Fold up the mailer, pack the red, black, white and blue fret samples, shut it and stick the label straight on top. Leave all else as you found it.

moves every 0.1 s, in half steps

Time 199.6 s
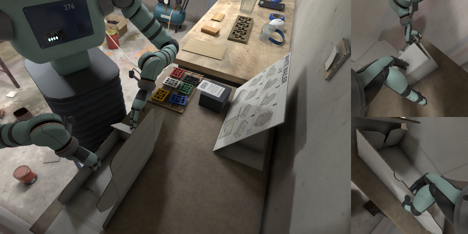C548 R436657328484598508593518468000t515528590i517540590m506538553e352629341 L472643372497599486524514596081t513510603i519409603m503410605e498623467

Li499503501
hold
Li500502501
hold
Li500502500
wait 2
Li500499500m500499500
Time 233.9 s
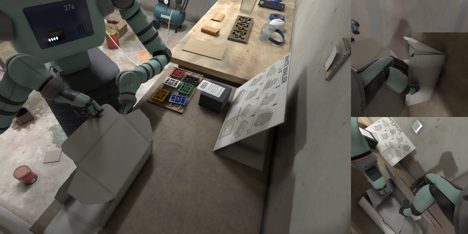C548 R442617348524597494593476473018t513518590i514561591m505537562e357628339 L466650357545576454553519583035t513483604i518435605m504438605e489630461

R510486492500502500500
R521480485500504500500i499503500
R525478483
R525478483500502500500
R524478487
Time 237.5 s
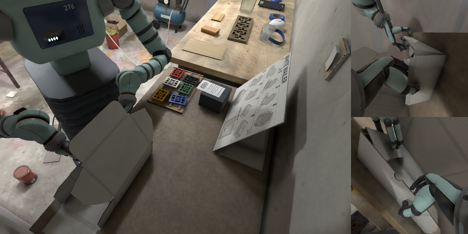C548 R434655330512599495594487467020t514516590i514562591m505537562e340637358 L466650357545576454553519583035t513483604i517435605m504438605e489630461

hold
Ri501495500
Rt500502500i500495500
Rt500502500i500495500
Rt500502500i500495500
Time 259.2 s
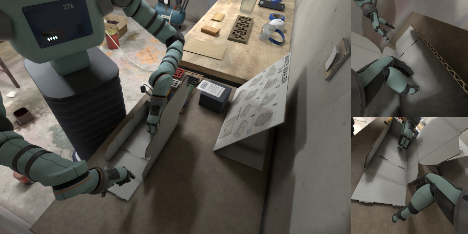C548 R464651311496600497580505560060t513490603i513589604m505537562e385609328 L485663375506600499521500598030t511483604i517442604m503439605e505616469

R504500500
R506516498 L502522502i501491501
R510538496 L502518502m501501500
R528540491
R550528486 Lt504500501i500494501
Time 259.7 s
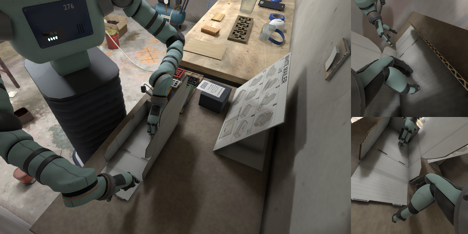C548 R467658310495600498580505560060t513490603i513589604m505537562e390609330 L486663375506600499521500598033t512483605i518437605m504439605e505616469

R558516490 L500518504
R554508498 Li500496502
R535506517 Lt504499501
R513504536 Li500498501
R485502537
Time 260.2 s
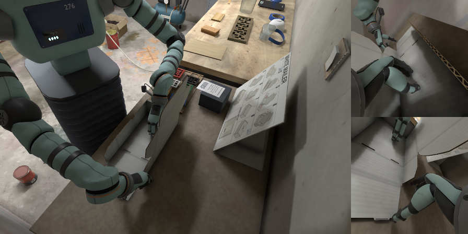C548 R477662314495600497580506560060t513490603i513589604m505537562e403602335 L486663375505600498521501598032t513482605i518436606m504439605e505616470

R459500528 Li500499500
R449498528 Li499500500
R451498536 Lt504499500
R460498544 Li500501500
R470498551500498500500
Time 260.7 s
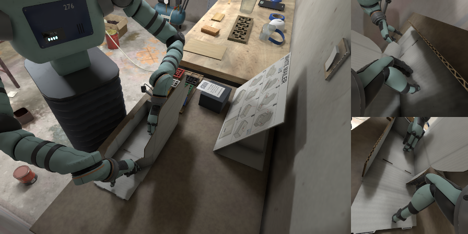C548 R466661322496600496580505559061t513490603i512589604m505537562e384616333 L486663375505600498521501598032t512483605i518437606m504439605e505616470

R484500559500498498500 Lt504498499
R498500560500500494500 Li500502499
R512500558498500490500i501500500
R524502555493498486500 L500518504t504497500
R536502547493498484500 Li500503500
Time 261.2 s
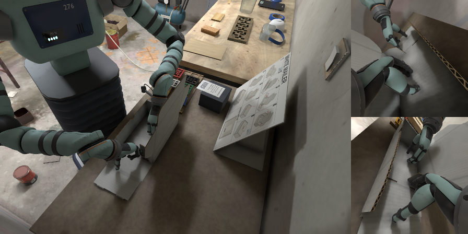C548 R468662339505600492580501560060t513490603i513587604m505537562e378623338 L486663375505600498521501598033t512484604i518437605m504439605e505616470

R545502536493500484500 Lt504496500i500504500
R547502524496500488500
R542500512 Li500505500
R528498505i500503499 Lt505495500
hold
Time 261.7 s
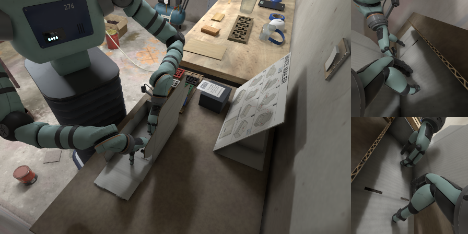C548 R479663344511599490580497560060t513490603i513588604m505537562e385624343 L486663375505600497521502598033t513484604i518437606m504439605e505616470

R486498497 Lt505494500i499506500
R462496491502500502500i500502499
R451496484504500508500i500501499 Li499507499
R453496474504500512500e473498483 Lt505493500
R461496461507500514500i500500499e485490481 Li500507499
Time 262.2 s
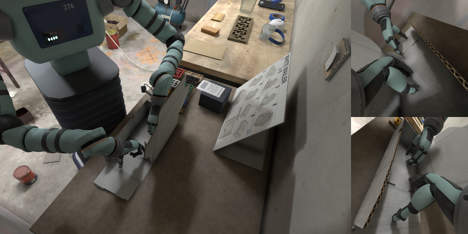C548 R469662340507599492580500560061t513490603i513590603m505537562e379624340 L486663375505600498521501598031t512483604i517439605m504439605e505616470

R468494453509500516500i499499501e497482474 Li500506499
R480494451507500514500 Lt505494500i500502500
R490496452504500510500
R484494457504494506500 Li500499500
R471488461504488500500 Li500498500
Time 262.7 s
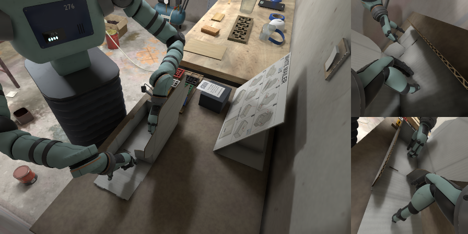C548 R462661327497600498578504563060t513490603i513589604m505537562e379619334 L486663375506600499521500598028t513482605i517444605m504439605e505616469

R451484464502484498500 Li500497500
R431486467502482498500 Li500496501
R415494477500488500500
R406500496498494504500 Li501496501
R409506517498498506500 Lt504495500i501495501
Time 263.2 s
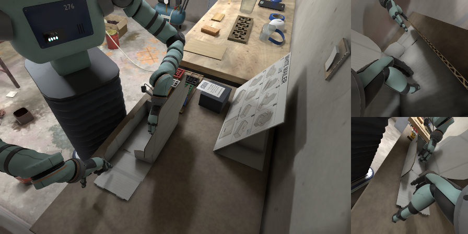C548 R443659322498600497571504571060t513490603i513589604m505537562e363619330 L486663375506600499521500598028t513482605i517443605m504439605e505616469

R421508535498500504500
R447508540e443516520 Li501494501
R471508539
R501506534 Li500494501
R527506525 Li500494500
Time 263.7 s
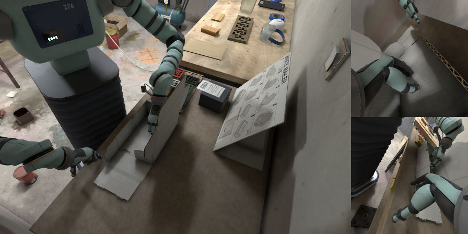C548 R432661332496600496571506570060t513490603i513589604m505537562e350623334 L486663375506600498521500598028t513481605i518441605m504439605e505616469

R542504506 Li500493500
R552500488
R555498482
R558498488 Lt504496499i500498501
R558496502 Li500499501
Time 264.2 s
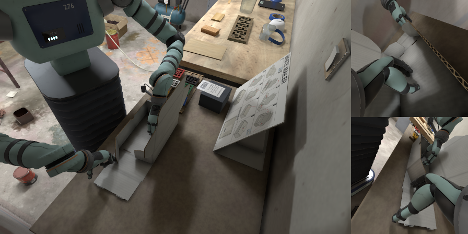C548 R447662330496600497570506571060t513490603i513588604m505537562e364621332 L486663375506600499521500598032t513482605i518436605m504439605e505616469

R557496514 Li500500501
R551496528 Li500500501
R543498538i499502499e537508519
R532498547i500502499e525514521 Li500500501
R520498553i500503499 Li500501500
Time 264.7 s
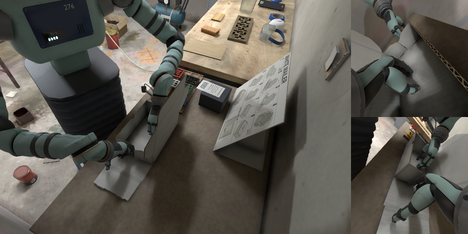C548 R458662338496600496571506571059t513490603i512587605m505537562e375622336 L486663375505600497521502598032t512483604i518437606m504439605e505616470

R506498558
R494498556i500505498
R486498549 Lt504494500i500502500
R481500539
R485500525 Li500503500
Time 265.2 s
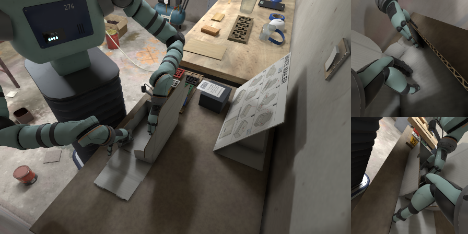C548 R456662353496600496571506570060t513490603i512589604m505537562e372626339 L486663375505600498521501598032t513483604i518437606m504439605e505616470

Ri501503499
R507498486 Li500504500
R519498465 Lt505493500
R520498453 Li500505500
R514498447
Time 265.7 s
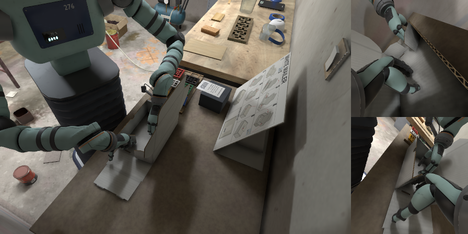C548 R459662346496600497571506571061t513490603i513591603m505537562e375624338 L486663375505600498521501598032t513483605i518438606m504439605e505616470

R500498444i500499500
R488498444e494492490 Li500505499
R478498451i499499500 Li500506499
R472498459
R481498473i500502499 Lt504493499
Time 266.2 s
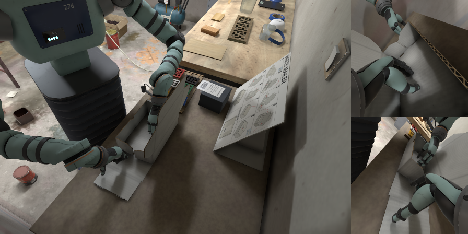C548 R454661333496600496571505570059t513490603i513586605m505537562e373621334 L486663375506600499521500598028t513482605i518442605m504439605e505616469

R492498488
Li500501500
Li499500500
Li500499500
Li500498500
R500498502
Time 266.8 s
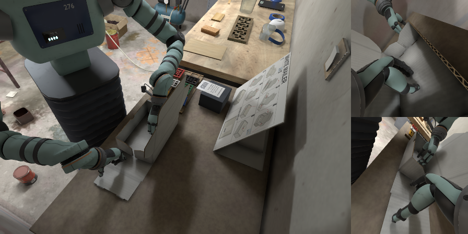C548 R454661332496600496571506570059t513490603i513585605m505537562e372621334 L486663375506600499521500598028t513482604i518442605m504439605e505616469

R500498504 Li500498500
hold
Li500497501
hold
Li500497501
Li500496501
Lt504495499
Li500495501
hold
Lt504495500i500494501
hold
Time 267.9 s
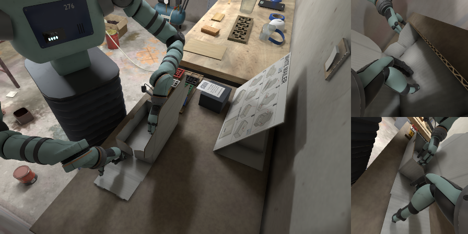C548 R454661333496600496571506570059t513490603i513586605m505537562e372621334 L486663375505600498521501598028t513481604i518441605m504439605e505616470

Li500493501
hold
Li500493501
Li500492501
hold
Lt505496500
Li500492501
Li500491501
Lt505497500
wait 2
Lt504497501
hold
Lt504498501i500492502
hold
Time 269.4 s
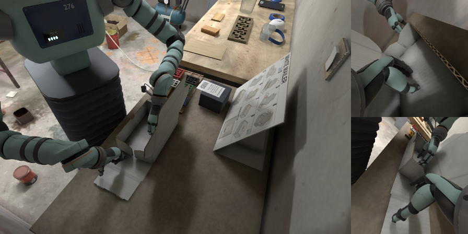C548 R454661333496600496571506570059t513490603i513587605m505537562e372621334 L486663375505600498521501598031t513481605i517437606m504439605e505616470

Li500496501
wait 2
Lt504498499i501496500
Li501497500
hold
Li501498500
Lt504497500
hold
Li500499500
hold
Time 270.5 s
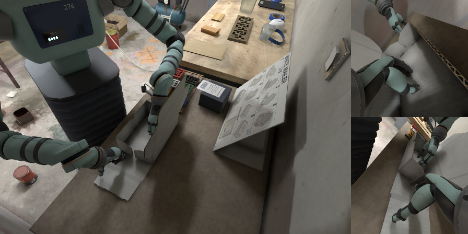C548 R454661333496600496571506570060t513490603i513587604m505537562e372621334 L486663375505600498521501598032t513482604i518437605m504439605e505616470

Lt504496500i500500501
hold
Li500501500
Li500501500
R500498498t500507502i500498501
R512494490504506496500t500510499i499493500 Li500502500
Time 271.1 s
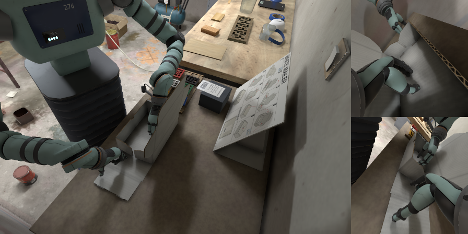C548 R454661332496600497571505570056t513493604i513586605m505537562e372621334 L486663375505600498521501598032t513483604i518437605m504439605e505616470

R523488479506514494500t500514493i500488493
R531484471506518492500t500513488i500488489
R533484465508520490500t500510488i500490487 Li500503500
R522486455508516490500t500505497i500495497 Lt503495500
R510492450508508490500t500510498i501491499m500500498
